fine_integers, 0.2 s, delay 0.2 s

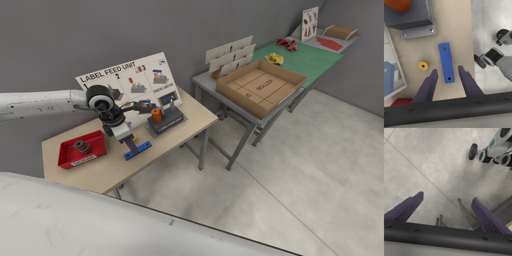R 334 -496 342, 0 0 -100, 0 100 0, 128. L 365 345 54, -1 0 -100, -61 -79 0, 54. Camera 144 19 545, 61 15 -78, 24 -97 0
33398,-49611,34211,-13,31410,-9,12800,36473,34452,5432,29734,-10063,-122,5449

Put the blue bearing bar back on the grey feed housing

33383,-49612,34211,5,31409,-11,12800,36486,34536,4397,29741,-10060,-61,5449
